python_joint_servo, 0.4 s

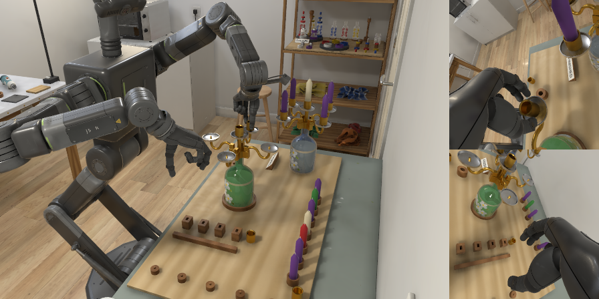R joints 116 79 -100 117 108 -64 -13, 401 -282 1053, 0 -1 -100, 64 77 -1, 64, tips 15 7 125, 24 86 126, 6 86 126, -10 41 66, -21 39 60. L joints 124 4 -128 77 129 -103 172, 453 92 1028, 0 -5 -100, 47 -88 5, 36, tips 15 -21 125, 24 -72 125, 6 -72 126, -10 -40 66, -21 -39 60. Torso joints 286. Base. Camera 805 -1046 1571, -32 82 -48, 93 36 -2
right.servo_j([2.025, 1.376, -1.737, 2.045, 1.879, -1.117, -0.221])
right.gripper.move(0.064)
right.move_thumb(0.015, 0.007, 0.125)
right.move_index(0.024, 0.086, 0.126)
right.move_middle(0.006, 0.086, 0.126)
right.move_ring(-0.010, 0.041, 0.066)
right.move_little(-0.021, 0.039, 0.060)
left.servo_j([2.171, 0.065, -2.229, 1.351, 2.243, -1.790, 3.001])
left.gripper.move(0.036)
left.move_thumb(0.015, -0.021, 0.125)
left.move_index(0.024, -0.072, 0.125)
left.move_middle(0.006, -0.072, 0.126)
left.move_ring(-0.010, -0.040, 0.066)
left.move_little(-0.021, -0.039, 0.060)
torso.move(0.286)
base.move(0.000, 0.000, 0.000)

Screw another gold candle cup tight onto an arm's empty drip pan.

right.servo_j([2.028, 1.375, -1.735, 2.045, 1.881, -1.119, -0.220])
right.gripper.move(0.065)
right.move_ring(-0.010, 0.041, 0.065)
left.servo_j([2.187, 0.050, -2.263, 1.333, 2.285, -1.780, 3.003])
left.move_thumb(0.015, -0.022, 0.125)
left.move_ring(-0.010, -0.040, 0.065)
left.move_little(-0.021, -0.039, 0.059)
torso.move(0.285)
